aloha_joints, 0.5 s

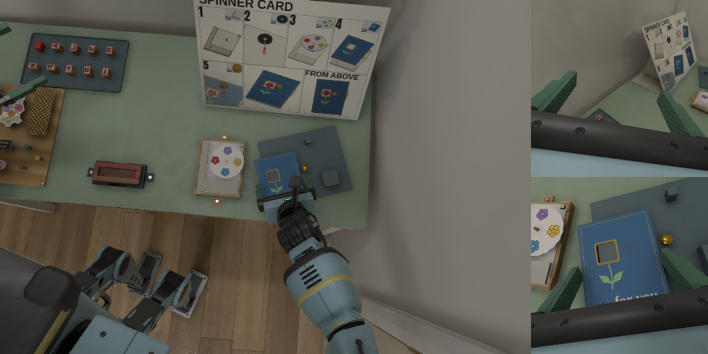R joints 75 76 -95 112 44 -18 -153, 453 -337 33, 56 36 -74, 56 -83 1, 107. L joints 19 9 16 139 -128 68 -40, 463 235 274, 85 -50 -18, -53 -80 -28, 110. Torso joints 462. Base. Camera 274 -364 946, 20 8 -98, 36 -93 0
[0.330, 0.160, 0.276, 2.429, -2.231, 1.188, -0.703, 1.00, 1.312, 1.334, -1.655, 1.960, 0.761, -0.323, -2.669, 0.97, 0.462, 0.000, 0.000, 0.000]

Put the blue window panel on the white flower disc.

[0.330, 0.160, 0.276, 2.429, -2.230, 1.188, -0.704, 1.00, 1.307, 1.345, -1.618, 2.020, 0.714, -0.385, -2.598, 0.82, 0.462, 0.000, 0.000, 0.000]
